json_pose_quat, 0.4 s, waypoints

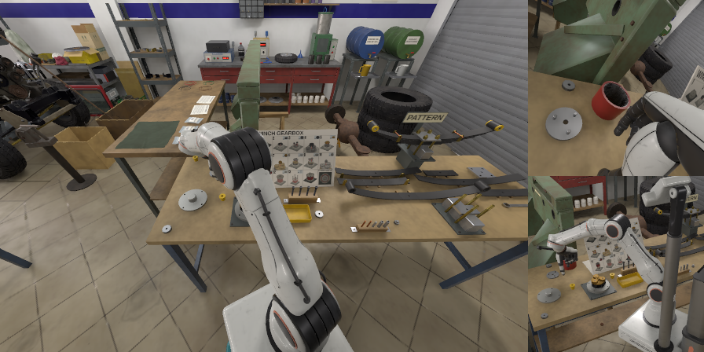R 740 14 85, -1 0 -100, 47 -88 -1, 42, tips 21 23 177, 22 110 178, 8 62 106, -14 57 94, -31 56 85. Base. Camera 17 122 720, 66 -31 -69, -42 -91 0
{"arm": {"position": [0.740, 0.014, 0.085], "rotation": [0.003, -0.970, -0.245, 0.004], "gripper": 0.042, "thumb": [0.021, 0.023, 0.177], "index": [0.022, 0.110, 0.178], "middle": [0.008, 0.062, 0.106], "ring": [-0.014, 0.057, 0.094], "little": [-0.031, 0.056, 0.085]}, "base": [0.000, 0.000, 0.000]}

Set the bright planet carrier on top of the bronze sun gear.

{"arm": {"position": [0.850, 0.037, 0.062], "rotation": [-0.001, -0.904, -0.427, -0.002], "index": [0.021, 0.111, 0.178], "little": [-0.030, 0.056, 0.085]}}
